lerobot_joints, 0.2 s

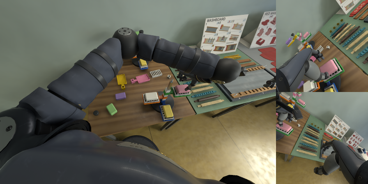R joints 38 103 -22 119 100 -62 11, 429 -401 1100, 0 0 -100, 97 25 0, 70, tips 15 4 125, 23 89 126, 6 89 125, -10 40 66, -22 39 59. L joints 94 -9 -94 87 62 -105 115, 481 -124 985, -2 3 -100, -92 -40 0, 47, tips 15 -15 125, 24 -78 126, 6 -77 126, -10 -40 65, -21 -39 59. Torso joints 679. Base. Head 18 57. Camera 116 20 1376, 51 17 -84, 31 -95 0
{"right_j1.pos": 37.6, "right_j2.pos": 102.8, "right_j3.pos": -22.3, "right_j4.pos": 119.4, "right_j5.pos": 100.1, "right_j6.pos": -62.0, "right_j7.pos": 10.5, "right_grip.pos": 73, "right_thumb_x.pos": 15.3, "right_thumb_y.pos": 4.4, "right_thumb_z.pos": 124.6, "right_index_x.pos": 23.4, "right_index_y.pos": 89.2, "right_index_z.pos": 125.6, "right_middle_x.pos": 6.4, "right_middle_y.pos": 89.0, "right_middle_z.pos": 125.5, "right_ring_x.pos": -9.9, "right_ring_y.pos": 40.4, "right_ring_z.pos": 66.2, "right_little_x.pos": -21.6, "right_little_y.pos": 38.8, "right_little_z.pos": 59.5, "left_j1.pos": 94.1, "left_j2.pos": -9.0, "left_j3.pos": -93.7, "left_j4.pos": 86.7, "left_j5.pos": 62.2, "left_j6.pos": -104.8, "left_j7.pos": 115.0, "left_grip.pos": 49, "left_thumb_x.pos": 14.7, "left_thumb_y.pos": -15.4, "left_thumb_z.pos": 124.7, "left_index_x.pos": 24.0, "left_index_y.pos": -77.8, "left_index_z.pos": 125.9, "left_middle_x.pos": 6.0, "left_middle_y.pos": -77.5, "left_middle_z.pos": 125.7, "left_ring_x.pos": -9.7, "left_ring_y.pos": -40.2, "left_ring_z.pos": 64.6, "left_little_x.pos": -21.2, "left_little_y.pos": -39.1, "left_little_z.pos": 58.9, "t1.pos": 678.7, "forward.pos": 0.0, "left.pos": 0.0, "turn_left.pos": 0.0, "pan.pos": 18.0, "tilt.pos": 57.4}

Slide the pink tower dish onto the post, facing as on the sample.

{"right_j1.pos": 37.5, "right_j2.pos": 102.5, "right_j3.pos": -22.0, "right_j4.pos": 119.4, "right_j5.pos": 99.9, "right_j6.pos": -62.3, "right_j7.pos": 10.7, "right_grip.pos": 73, "right_thumb_x.pos": 15.3, "right_thumb_y.pos": 4.4, "right_thumb_z.pos": 124.6, "right_index_x.pos": 23.3, "right_index_y.pos": 89.4, "right_index_z.pos": 125.6, "right_middle_x.pos": 6.3, "right_middle_y.pos": 88.4, "right_middle_z.pos": 125.5, "right_ring_x.pos": -9.9, "right_ring_y.pos": 40.5, "right_ring_z.pos": 66.0, "right_little_x.pos": -21.4, "right_little_y.pos": 38.7, "right_little_z.pos": 59.6, "left_j1.pos": 96.4, "left_j2.pos": -3.5, "left_j3.pos": -91.9, "left_j4.pos": 89.5, "left_j5.pos": 61.4, "left_j6.pos": -99.7, "left_j7.pos": 104.7, "left_grip.pos": 41, "left_thumb_x.pos": 14.7, "left_thumb_y.pos": -20.4, "left_thumb_z.pos": 124.7, "left_index_x.pos": 24.0, "left_index_y.pos": -72.8, "left_index_z.pos": 125.9, "left_middle_x.pos": 6.0, "left_middle_y.pos": -73.4, "left_middle_z.pos": 125.7, "left_ring_x.pos": -9.8, "left_ring_y.pos": -40.0, "left_ring_z.pos": 65.7, "left_little_x.pos": -20.7, "left_little_y.pos": -39.2, "left_little_z.pos": 59.6, "t1.pos": 678.7, "forward.pos": -0.2, "left.pos": 0.0, "turn_left.pos": 0.0, "pan.pos": 18.0, "tilt.pos": 57.3}
